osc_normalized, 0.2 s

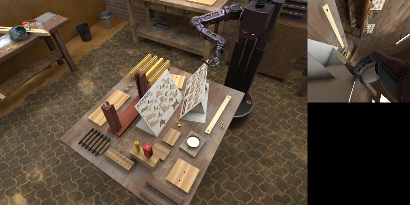R 505 -95 257, 83 -37 -42, 42 91 2, 9, tips 11 27 105, 20 48 105, 5 49 105, -9 35 47, -16 29 49. Base. Camera 1609 381 1232, -45 -46 -77, -64 76 -8

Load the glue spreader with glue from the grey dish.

[0.000, 0.000, 0.000, 0.000, 0.000, 0.000, 1.00, 0.000, 0.000, 0.000, 0.000, 0.000, 0.000, 0.000, 0.000, 0.000, 0.000, 0.000, 0.000, 0.000, 0.000, 0.000, 0.002, -0.039, 0.004]
